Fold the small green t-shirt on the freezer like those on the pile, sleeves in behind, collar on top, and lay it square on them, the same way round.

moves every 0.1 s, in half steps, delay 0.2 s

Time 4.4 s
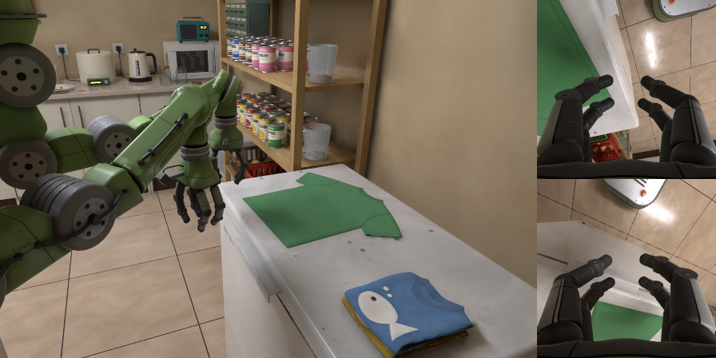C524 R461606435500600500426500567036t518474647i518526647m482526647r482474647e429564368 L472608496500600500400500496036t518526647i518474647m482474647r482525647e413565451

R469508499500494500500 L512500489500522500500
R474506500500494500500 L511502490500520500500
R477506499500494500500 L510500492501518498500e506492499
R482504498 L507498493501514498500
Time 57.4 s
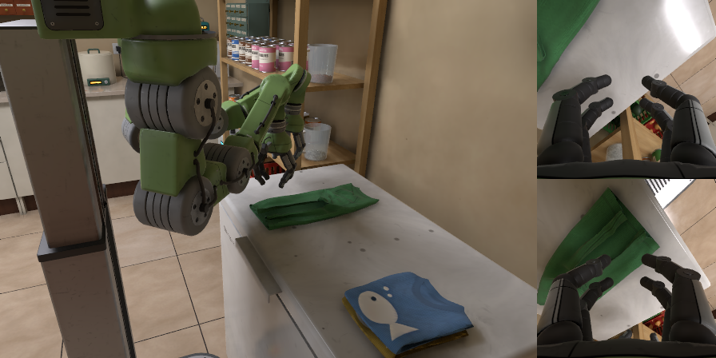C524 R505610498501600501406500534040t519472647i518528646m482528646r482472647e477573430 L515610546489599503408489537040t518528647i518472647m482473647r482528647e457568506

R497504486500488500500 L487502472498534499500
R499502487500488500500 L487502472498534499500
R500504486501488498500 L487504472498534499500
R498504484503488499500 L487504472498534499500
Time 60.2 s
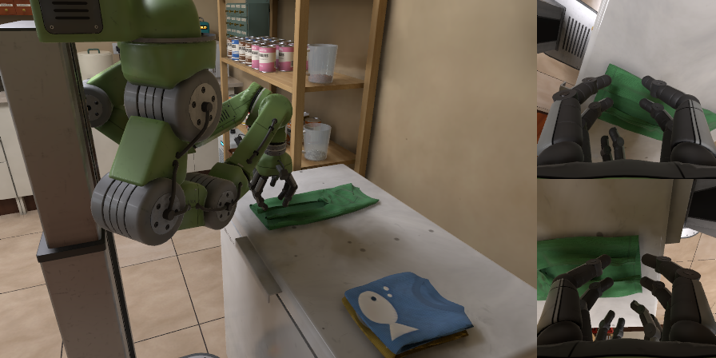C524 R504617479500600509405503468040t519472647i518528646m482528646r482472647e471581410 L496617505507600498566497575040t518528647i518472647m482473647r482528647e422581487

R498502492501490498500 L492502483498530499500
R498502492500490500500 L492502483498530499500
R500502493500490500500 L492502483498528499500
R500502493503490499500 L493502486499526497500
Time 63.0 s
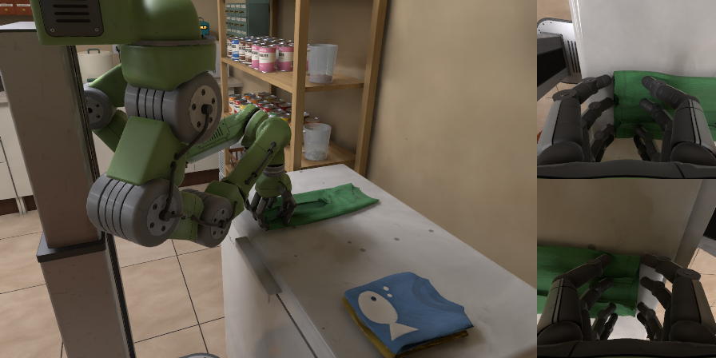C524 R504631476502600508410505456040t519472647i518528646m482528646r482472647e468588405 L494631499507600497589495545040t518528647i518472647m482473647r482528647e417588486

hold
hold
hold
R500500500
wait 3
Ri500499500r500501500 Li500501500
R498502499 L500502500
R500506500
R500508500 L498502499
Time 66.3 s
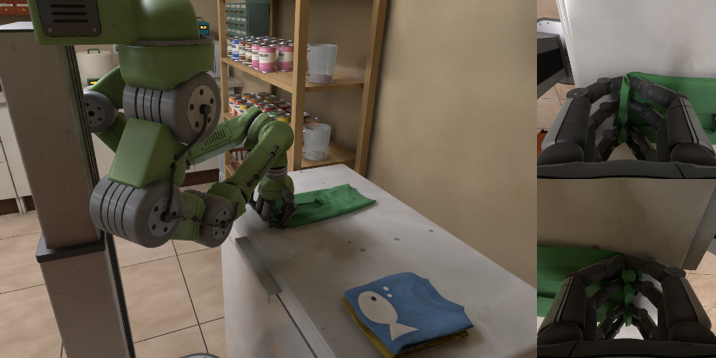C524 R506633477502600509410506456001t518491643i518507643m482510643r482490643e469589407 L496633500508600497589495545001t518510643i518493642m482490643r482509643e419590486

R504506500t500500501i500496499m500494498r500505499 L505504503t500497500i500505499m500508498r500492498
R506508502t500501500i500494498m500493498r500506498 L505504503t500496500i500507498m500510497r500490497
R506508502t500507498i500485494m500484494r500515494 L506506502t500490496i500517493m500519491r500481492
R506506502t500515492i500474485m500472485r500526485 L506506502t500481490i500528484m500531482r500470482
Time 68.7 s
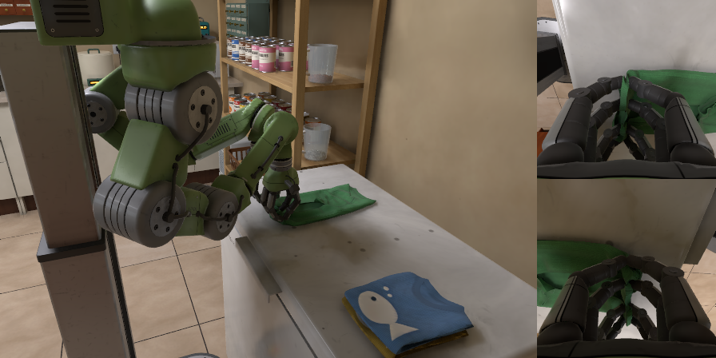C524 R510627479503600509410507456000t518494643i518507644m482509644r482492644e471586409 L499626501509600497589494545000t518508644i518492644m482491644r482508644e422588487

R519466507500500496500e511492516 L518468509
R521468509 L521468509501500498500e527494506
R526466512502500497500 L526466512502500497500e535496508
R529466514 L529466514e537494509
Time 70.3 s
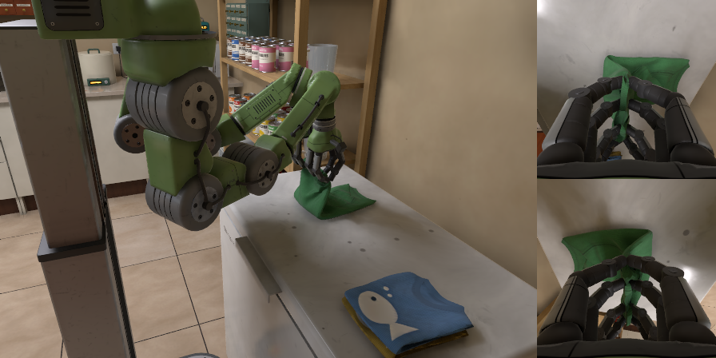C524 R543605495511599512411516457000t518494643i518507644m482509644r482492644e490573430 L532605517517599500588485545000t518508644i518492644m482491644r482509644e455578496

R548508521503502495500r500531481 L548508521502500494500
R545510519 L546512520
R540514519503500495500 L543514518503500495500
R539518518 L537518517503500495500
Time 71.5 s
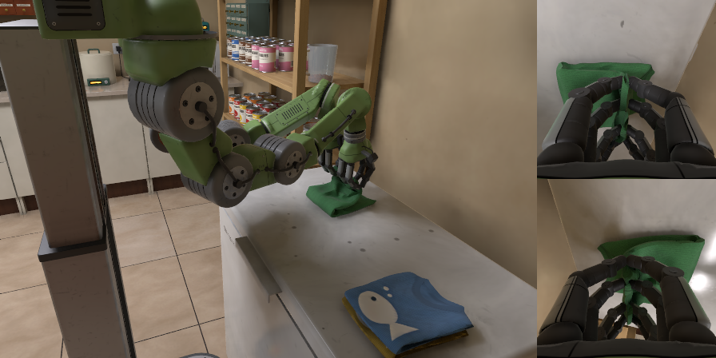C524 R567616506517597515412522458000t518494643i518507644m482509644r482492644e505572441 L557616529523597503587478545000t518508644i518492644m482491644r482509644e473582503

R506522502502500497500 L506522502
R503522499 L503522499500500496500
R501520498 L501520498
R499518497501500498500 L498518499501500498500
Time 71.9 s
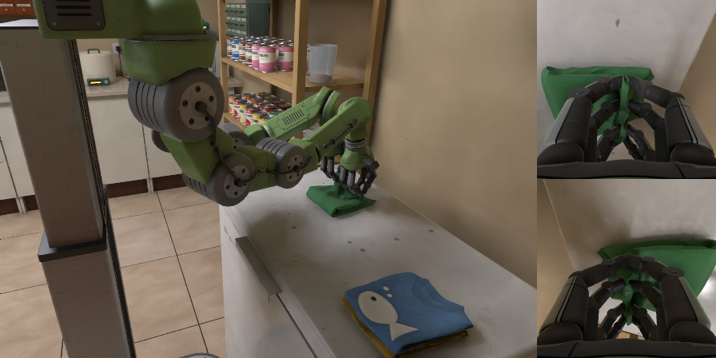C524 R570622507519597517412524458000t518494643i518507644m482509644r482492644e505574441 L559622530525597505586476545000t518508644i518492644m482491644r482509644e474584503

hold
R498502499 L499502497
L499498497
hold
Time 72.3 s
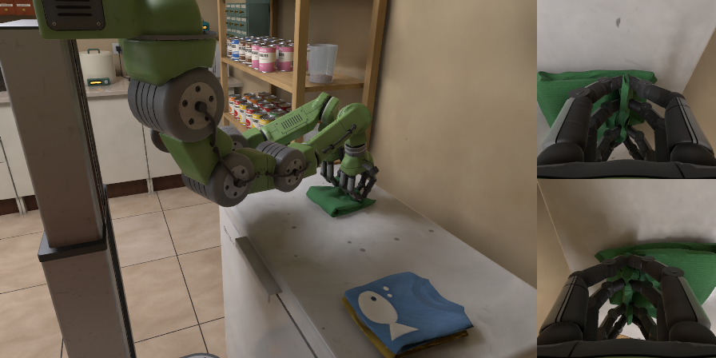C524 R570625508520597517413525458000t518494643i518507644m482509644r482492644e505576441 L559625530526596505586475545000t518508644i518492644m482491644r482509644e472587503

hold
R498498496
R496498495 L495498497
R494498494501502498500 L492496495501500498500
R490498494 L488496492
R487498491 L484500492
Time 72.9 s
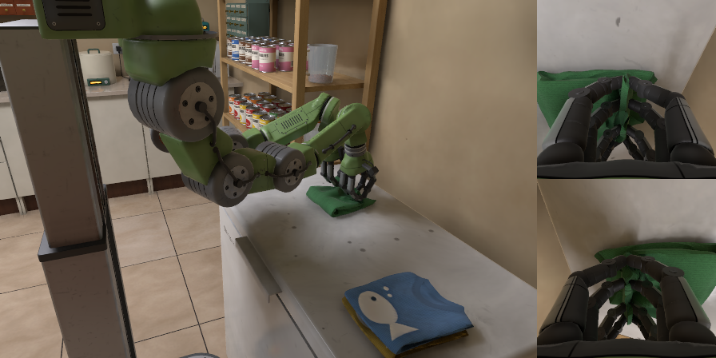C524 R570625508520597517413525458000t518494643i518507644m482509644r482492644e505576441 L559626530526596505586475545000t518508644i518492644m482491644r482509644e472587503

R485500490 L484502492
R487502491 L487502491
R492502495t500516491i500473484m500472484r500528483 L492500495t500482490i500527484m500529483r500472483
R495500497t500506497i500486493m500484493r500515493 Lt500492497i500514494m500516493r500485493
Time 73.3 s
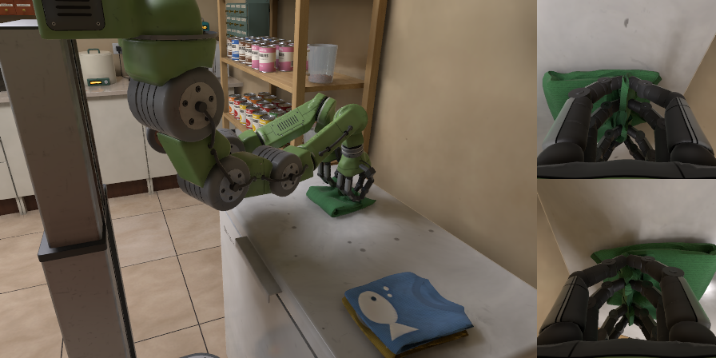C524 R567626506521596517412526459000t518494643i518507644m482509644r482492644e503578439 L556626529527596505586474545000t518508644i518492644m482491644r482509644e469588502

Rt500495502i500502501m500501501r500499501 Lt500504501i500498501m500499500r500501500
Rt500490504i500509503m500507503r500493503 Lt500508502i500492503m500493502r500507502
Rt500490503i500510503m500507502r500492502 Lt500509502i500490503m500492502r500508502
Rm500507502r500492501 Lm500492502r500507502
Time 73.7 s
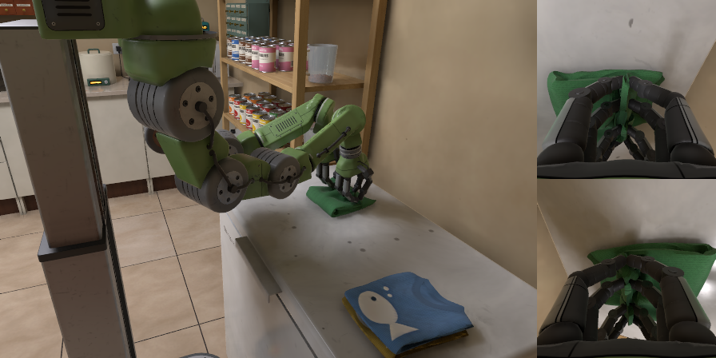C524 R566626506521596517412526459000t518493644i518507644m482510644r482491645e502579438 L555626528527596505586474545000t518509645i518492644m482491645r482509645e469589502

Rt500498500i500503500m500503500r500497500 Lt500502501i500497501m500497501r500503501
Rm500501500
R500498500t500498500i500503500m500502500r500498500 Lt500502500i500497500m500498500r500502500
R503496499502500497500 L503496499501500498500
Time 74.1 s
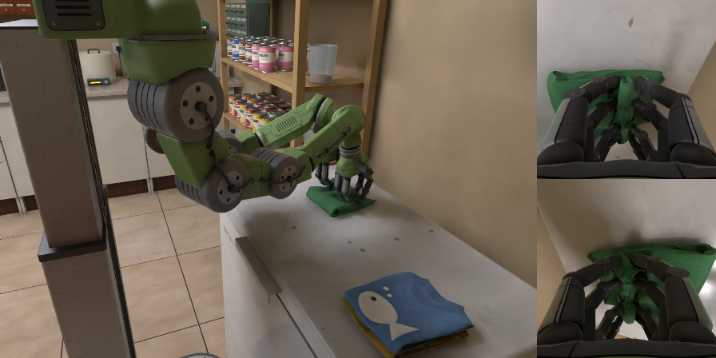C524 R566626506521596517412526459017t518483647i518516646m482517647r482483647e502579438 L555626528527596505586474545018t518517647i518483647m482483647r482517647e469589502

R504494500t500495500i500506500m500505500r500495500 L504494500502500497500t500505500i500495500m500495500r500505500
R504494500502500497500i500504500 L504492500503500495500i500496500
R504492500503500495500t500495500i500505500m500505500r500495500 L504494500503500495500t500504500i500495500m500495500r500505500
R503494499503500495500t500496500i500504500m500504500r500496500 L503494502503500495500t500504500i500496500m500495500r500504500
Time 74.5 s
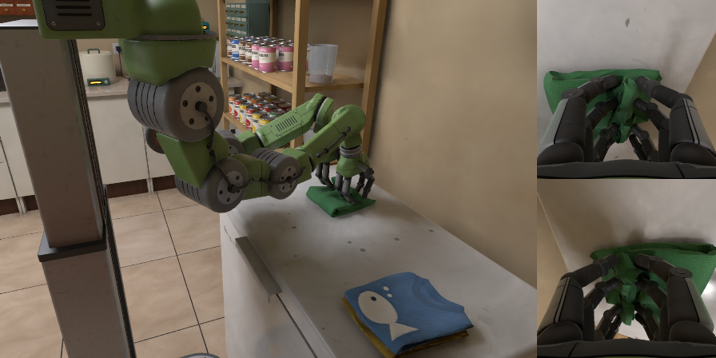C524 R567626506522596518413527460022t518481647i518519647m482519647r482481647e502579438 L556625528528596506585473544023t518519647i518481647m482481647r482519647e469589502

R503494502503500495500t500495500i500505500m500505500r500495500 L503494502503500495500t500504500i500495500m500495500r500504500
R503494502504500493500t500495500i500505500m500505500r500495500 L504494500503500492500t500505500i500495500m500495500r500505500
R506494502503500492500t500497500 L504494500503500492500
R508494503504500491500 L506494502504498493500
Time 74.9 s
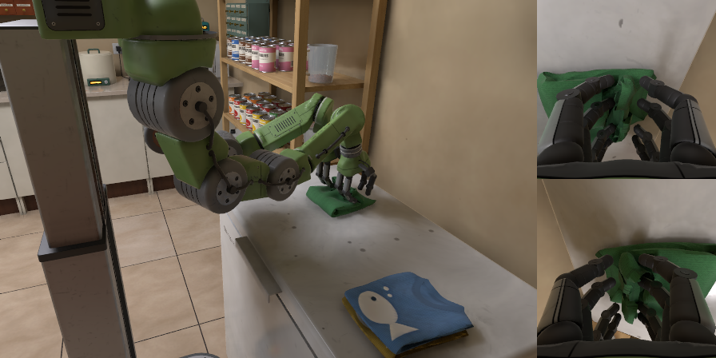C524 R569624507526595520414532460035t518474647i518525646m482525647r482475647e501580438 L558624529532594508584468544034t518525647i518475647m482475647r482525647e468589501

R511494505505502492500 L513494506505498492500
R516494508505502492500 L519494507504500491500
R524494511503500492500 L522494510503500492500
R527496513502500494500 L526496512503500495500
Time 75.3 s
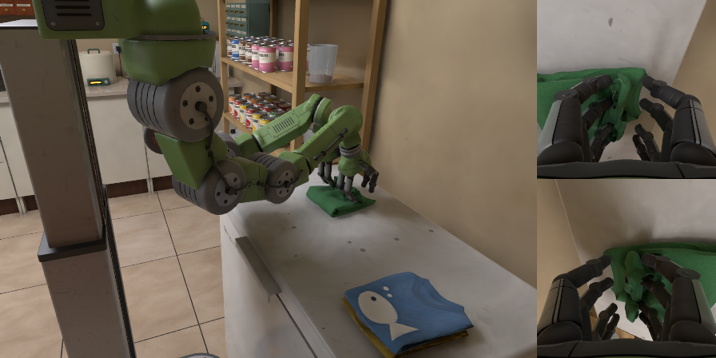C524 R571623508532592523416538462040t518472647i518528647m482528647r482472647e500581437 L560623530537592511582462543040t518528647i518472647m482472647r482528647e467591501

R530496512502500497500 L529498514502500497500
R530496512 L529496514
R528498511501500498500 L527498513501500498500
R528498511 L529498514
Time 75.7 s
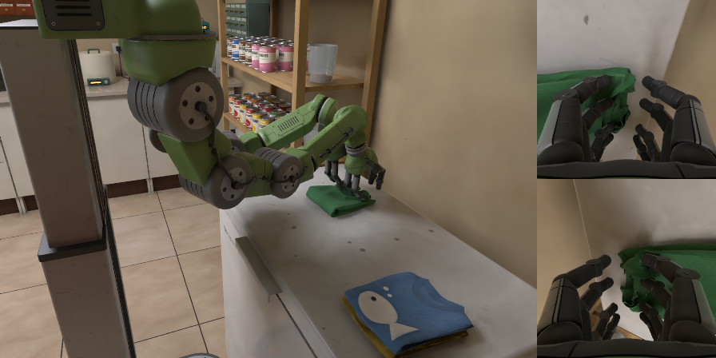C524 R578623511535591524417542462040t518472647i518528647m482528647r482472647e503579440 L567623534540591513580458543040t518528647i518472647m482472647r482528647e471590502

R527496513 L528496511
R524490511 L524490511
R519484507 L518484509
R514474504 L513474506
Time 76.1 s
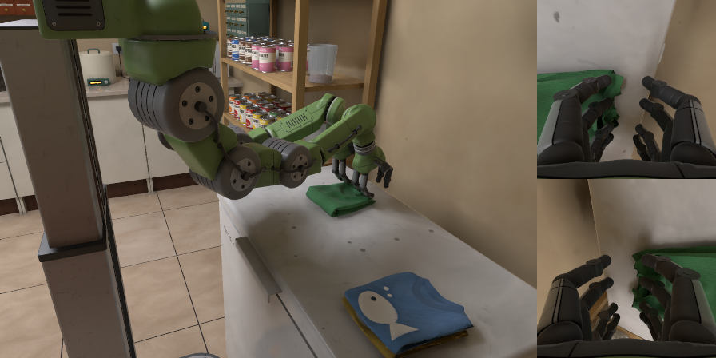C524 R584623514535591524417542463040t518472647i518528647m482528647r482472647e508575443 L573622537541591513580458543040t518528647i518472647m482472647r482528647e476586504

R504462500499500502500 L506462502499500502500
R497450498497500508500 L498450496496500507500
R490446494494500513500 L488446492494500513500
R483444489493498515500 L484444492493500515500
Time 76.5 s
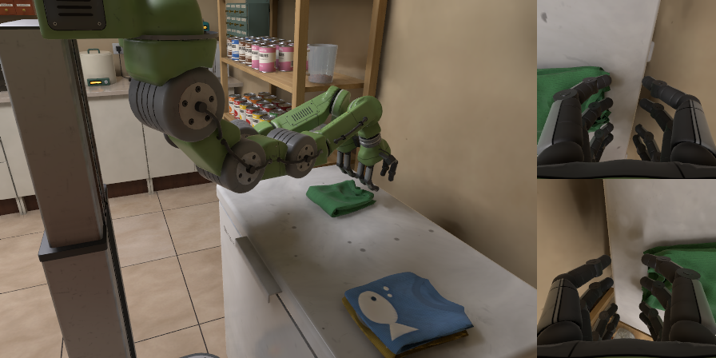C524 R587616516534591524417541462040t518472647i518528647m482528647r482472647e511570445 L576616538540591512581459543040t518528647i518472647m482472647r482528647e480582506

R485456490494498513500 L485458493494502513500
R492478495 L492478495
hold
hold
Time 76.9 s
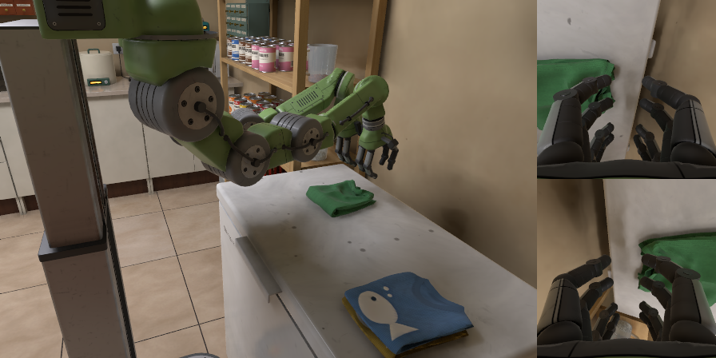C524 R584607514525595520414531460040t518472647i518528647m482528647r482472647e514561447 L573607537531595508584469544040t518528647i518472647m482472647r482528647e484574508

hold
hold
hold
R496498495
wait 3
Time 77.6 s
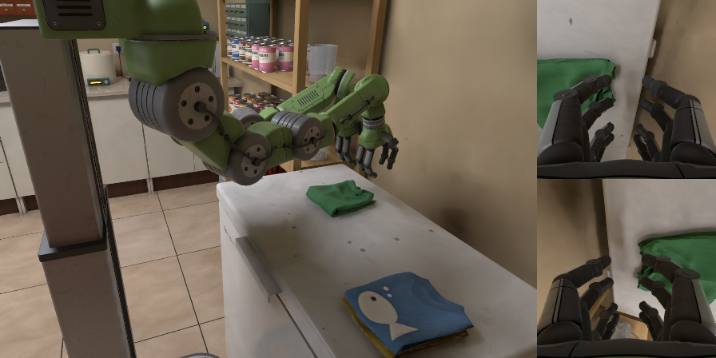C524 R584607514525595520414531460040t518472647i518528647m482528647r482472647e514560448 L573607537531595508584469544040t518528647i518472647m482472647r482528647e485574508

R494498494499500502500 L486498510501500503500
R490498494 L476498523500500504500
R487498491497500501500 L470498528500500504500
R485498493496500502500 L465498528500500504500
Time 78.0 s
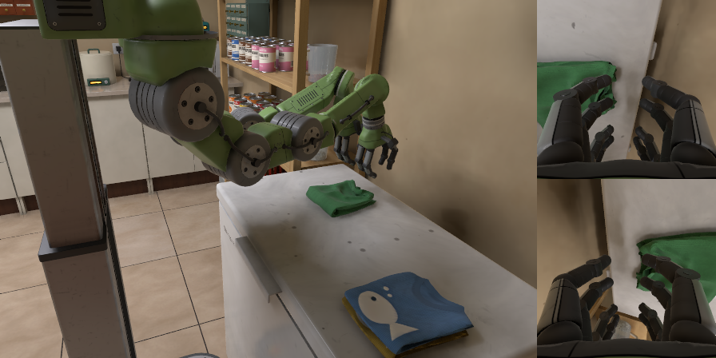C524 R583606514524595519414530460040t518472647i518528647m482528647r482472647e514560447 L571607538530595508585470544040t518528647i518472647m482472647r482528647e484574508

R484498492 L462498526498500506500
R484498492499500502500 L462498526498500506500
R484500492498500503500 L459498526500500504500
R484498492 L456498524500498504500
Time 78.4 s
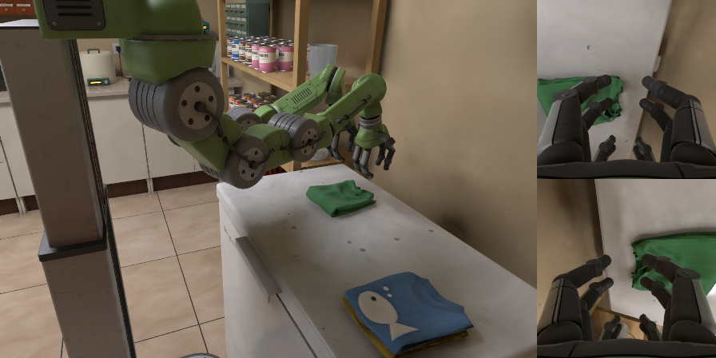C524 R580607513523596518413528459040t518472647i518528647m482528647r482472647e513561447 L564607545526596507586474544040t518528647i518472647m482472647r482528647e482574511

R483498494499498502500 L453498525500494504500
R481498493497498501500t500503500i500497500m500497500r500503500 L450500522501492506500
R481498493496500502500t500505500i500495500m500495500r500505500 L443500523501490506500
R478498493498500503500t500501500i500499500m500499500r500501500 L438502522501490503500
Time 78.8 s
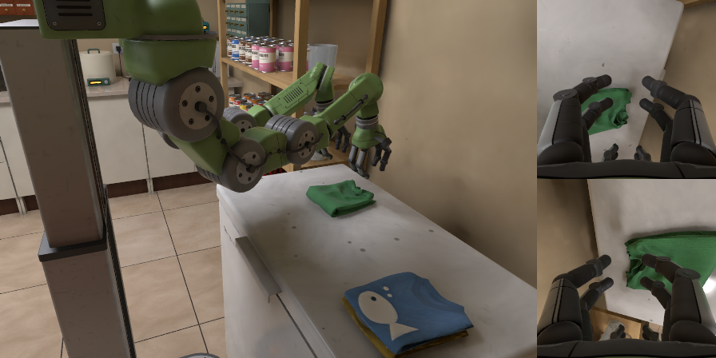C524 R577607511521596517413527458040t518472647i518528647m482528647r482472647e511562446 L554607551523597507585476547040t518528647i518472647m482472647r482528647e477575513

R477500492498500503500t500506498i500490497m500490497r500510497 L433502519501490503500
R474500493497500505500t500501500i500498500m500498500r500502500 L429504518501490506500
R472500492t500505499i500494499m500493499r500507499 L426504519501490506500
R471502493496500502500t500508498i500489497m500489497r500511497 L423504517500490504500
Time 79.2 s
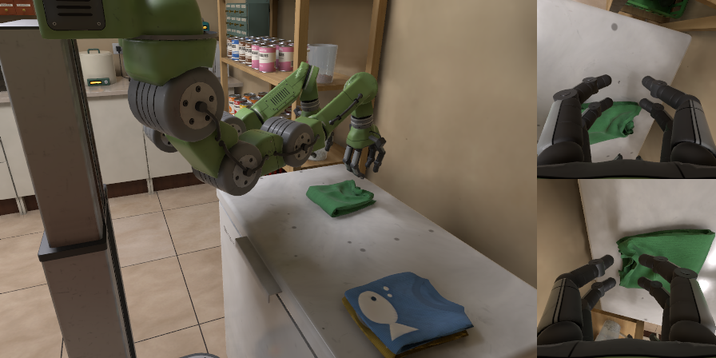C524 R573607510520597514412524458029t518477646i518522645m482522646r482478645e509563446 L541607556521597509582478553040t518528647i518472647m482472647r482528647e469578513

R468502494496500502500t500499501i500502501m500502501r500498501 L418504516500490504500
R468500494498500503500 L417506518502490504500
R467502493497500505500 L415508517502490504500
R468502494495500504500 L414506516501490506500
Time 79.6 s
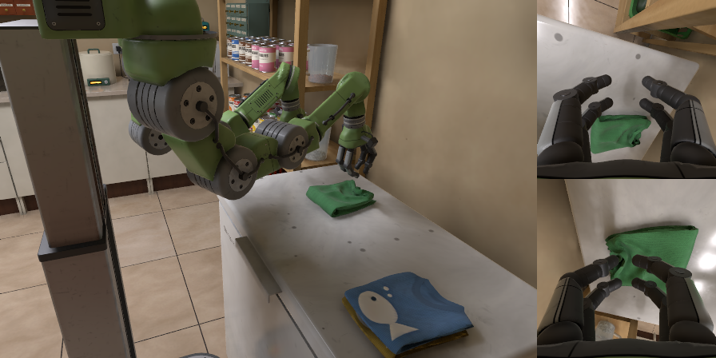C524 R566607510517598512412521457020t518481646i518517645m482517645r482483645e506565445 L524609560518598511578480559040t518528647i518472647m482472647r482528647e459580511

R468504494 L414506516501490506500
R468504494498500503500 L414508516500488504500
R468504494497500505500 L412506515500488504500
R470502495 L414506516501490506500
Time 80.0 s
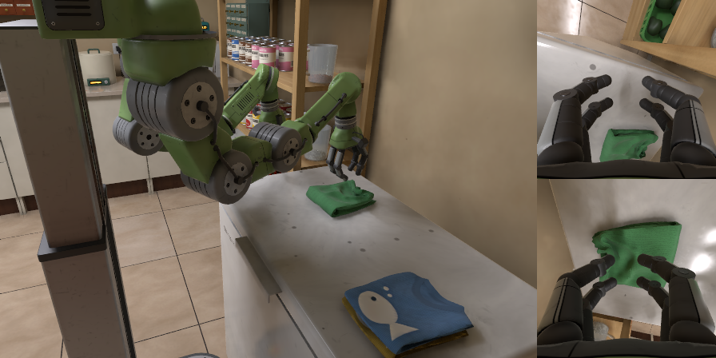C524 R559608509515598510412518457029t518477647i518523647m482522647r482477647e503566445 L505610564514598513574481564040t518528647i518472647m482472647r482528647e448583507

R470502495498500503500 L415506517501490506500
R473504494495500504500 L415506517500490504500
R475504494 L417506518500490504500
R477504495498500503500 L415506521500490504500
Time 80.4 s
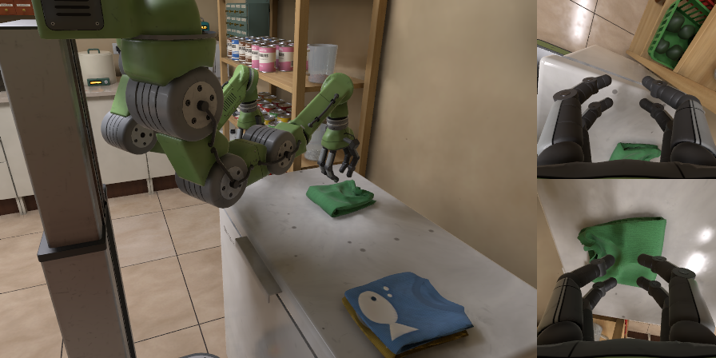C524 R554609508513599508411515456030t518477647i518523647m482522647r482477647e500567444 L488612567511598514570482569040t518528647i518472647m482472647r482528647e439584503

R479504496498500503500 L412504522500488504500
R483502496498500503500 L410502521500488504500
R484504495 L410504521500490504500
R487506494 L408504521500490504500
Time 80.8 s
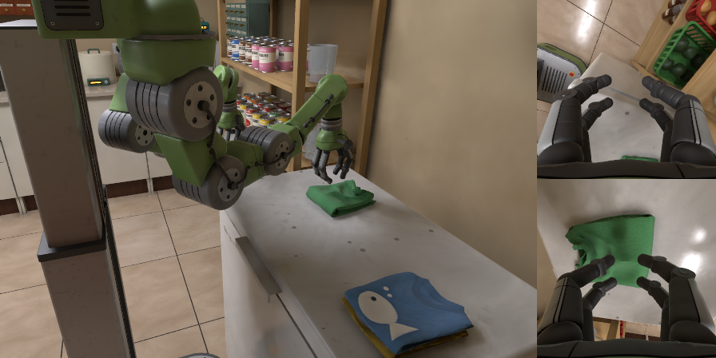C524 R548610507510599505411511456030t518477647i518523647m482522647r482477647e498568444 L467613573508599514563484576040t518528647i518472647m482472647r482528647e434584501

R488506492 L408504521500488504500
R487504494 L408506521500488504500
R487504494 L410506521500490504500
R489506495 L413504517500490504500
